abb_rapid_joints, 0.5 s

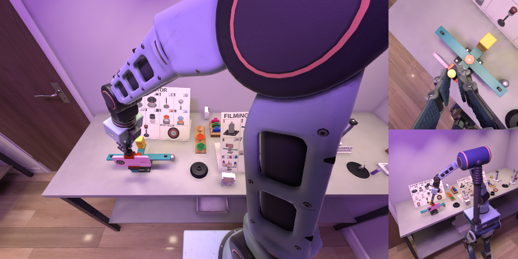R joints -24 14 26 114 -3 32 -9, 362 394 234, 18 32 -93, 87 -50 0, 14. Torso joints 407. Base. Head 0 46. Camera 1 135 695, 70 0 -72, 0 -100 0
MoveAbsJ [-24.3,13.9,26.0,114.1,-3.0,32.1,-9.2], vmax, fine, tool0;
g_MoveTo 14.5;
Set_torso [407.1];
Set_base [0.0,0.0,0.0];
Set_head [0.0,45.8];

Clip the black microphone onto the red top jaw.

MoveAbsJ [-24.1,15.5,26.0,114.7,-3.2,30.1,-9.8], vmax, fine, tool0;
g_MoveTo 0.0;
